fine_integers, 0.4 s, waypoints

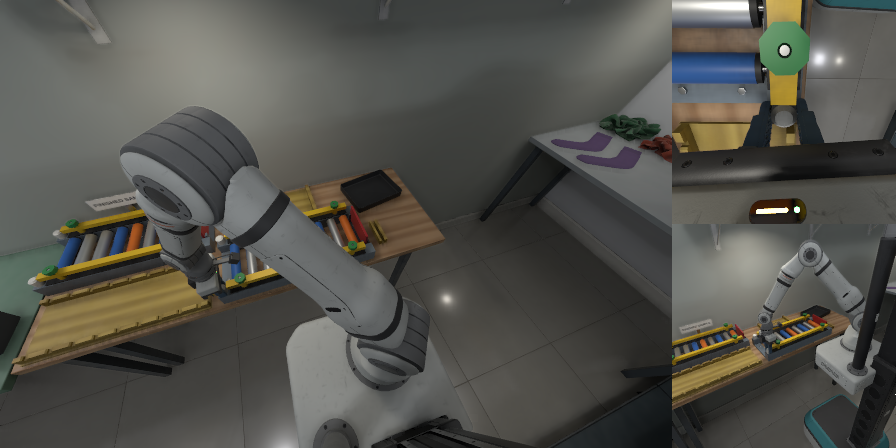R 353 392 62, 0 1 -100, -99 -14 0, 25. Base. Camera -5 129 740, 59 -17 -79, -28 -96 0
35255,39204,6178,-23652,20591,51,2534,0,0,0

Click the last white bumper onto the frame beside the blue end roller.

35264,39221,6256,-23703,20641,-18,4034,13,0,6
